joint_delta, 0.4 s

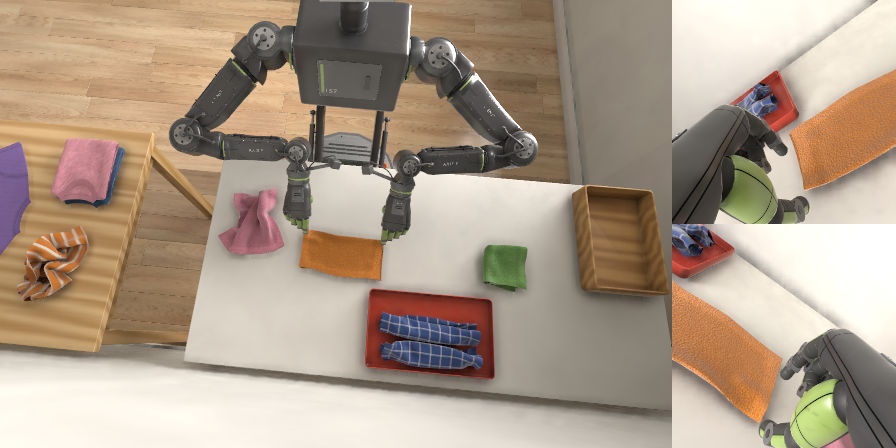R joints 69 40 -89 133 19 -88 92, 435 -84 73, 23 8 -97, 97 1 23, 29, tips 15 16 125, 15 77 125, 7 43 74, -10 40 66, -21 39 59. L joints 63 53 -81 134 19 -79 85, 445 144 75, 24 -8 -97, -97 1 -24, 30, tips 15 -16 124, 15 -78 126, 6 -43 74, -10 -40 66, -21 -39 60. Torso joints 370. Base. Camera 751 34 1125, -29 -3 -96, -10 99 0

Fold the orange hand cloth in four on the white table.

R533542481499533616401499t500499500i500500500m500500499r500500501l500500500 L538531500446603650354501t500500500i500500500m500500501r500500500l500500500 B500500500
